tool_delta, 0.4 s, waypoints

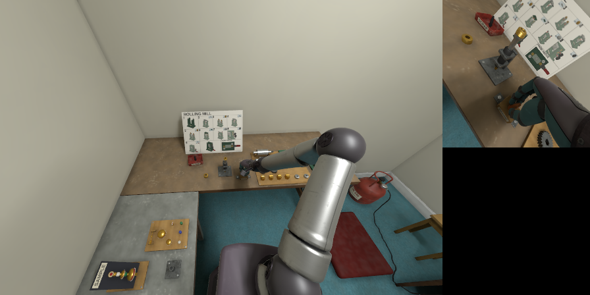R 142 768 530, 0 100 0, -46 0 89, 6, tips 15 36 124, 24 57 126, 6 57 125, -10 40 66, -21 39 60. Base. Camera 1611, 0 71 70, 100 0 0

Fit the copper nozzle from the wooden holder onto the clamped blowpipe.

R500500495500500500494t500505499i500497499m500496499r500500495l501501496 B500500500
